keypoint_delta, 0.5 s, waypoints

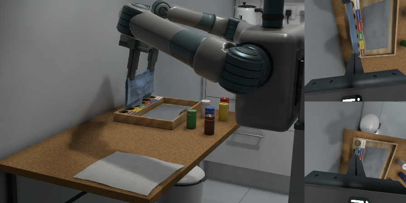R 0 428 2169, -15 99 7, 89 17 -41, 2. L -79 430 1998, -15 99 7, 89 17 -41, 2. Base. Camera 1365, 0 26 97, 100 -1 0

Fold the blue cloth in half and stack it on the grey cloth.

R533541488478493510485499507 L532541488477497510486496506
